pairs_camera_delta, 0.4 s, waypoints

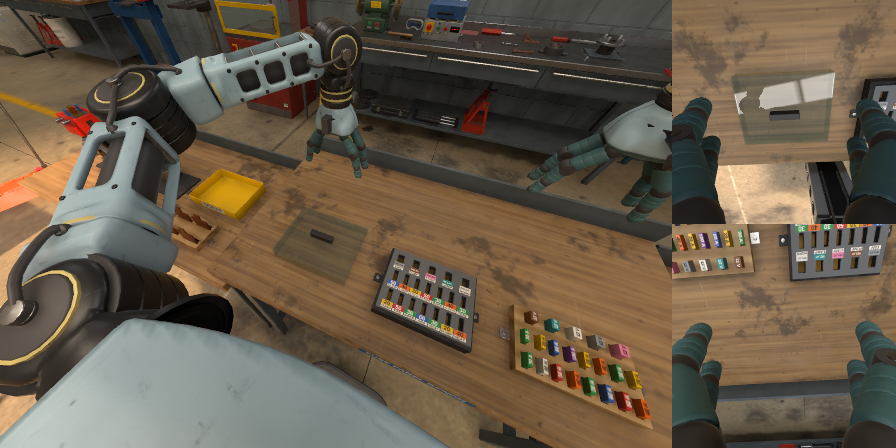R 397 -50 359, 0 61 79, -88 -37 29, 112, tips 19 -66 131, 19 66 131, -19 66 131, -19 -66 131. L 1 -154 540, 0 61 79, 88 37 -29, 112, tips 19 66 131, 19 -66 131, -19 -66 131, -19 66 131. Base. Camera 586, 0 -61 -79

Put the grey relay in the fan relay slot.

R: position x=+12 y=+18 z=+6 rotation rx=+3.1 ry=-6.7 rz=-6.9 grip=-31 thumb thumb_x=+0 thumb_y=+20 thumb_z=-1 index index_x=+0 index_y=-18 index_z=+0 middle middle_x=+0 middle_y=-18 middle_z=+0 ring ring_x=+0 ring_y=+18 ring_z=+0 | L: position x=-3 y=+8 z=+3 rotation rx=-0.2 ry=-5.7 rz=-7.4 grip=-31 thumb thumb_x=+0 thumb_y=-20 thumb_z=+0 index index_x=+0 index_y=+19 index_z=+1 middle middle_x=+0 middle_y=+19 middle_z=+1 ring ring_x=+0 ring_y=-19 ring_z=+0 | base forward=+0 left=+0 turn_left=+0.0
